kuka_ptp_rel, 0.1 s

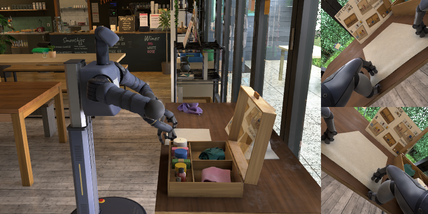R joints 81 30 -117 132 23 -86 112, 400 -69 16, 7 1 -100, 100 6 7, 34, tips 15 23 124, 24 71 125, 6 72 125, -10 40 66, -22 39 60. L joints 39 52 -74 137 12 -83 75, 404 145 16, 7 -1 -100, -99 9 -7, 34, tips 15 -22 124, 23 -71 125, 7 -71 125, -10 -40 66, -22 -39 59. Torso joints 679. Base. Camera 472 -1739 743, -6 95 -30, 100 6 -2

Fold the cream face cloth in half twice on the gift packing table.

R: PTP_REL {A1 0.06, A2 0.07, A3 0.10, A4 -0.30, A5 0.14, A6 0.34, A7 -0.23}
R: GRIP(26.9)
R: SET_thumb({thumb_x 0.0, thumb_y 2.2, thumb_z -0.1})
R: SET_index({index_x 0.0, index_y -2.0, index_z 0.0})
R: SET_middle({middle_x 0.0, middle_y -2.0, middle_z 0.0})
L: PTP_REL {A1 0.13, A2 -0.12, A3 0.09, A4 -0.33, A5 0.21, A6 0.15, A7 -0.14}
L: GRIP(26.9)
L: SET_thumb({thumb_x 0.0, thumb_y -1.7, thumb_z -0.1})
L: SET_index({index_x 0.0, index_y 2.0, index_z 0.0})
L: SET_middle({middle_x 0.0, middle_y 2.0, middle_z 0.0})
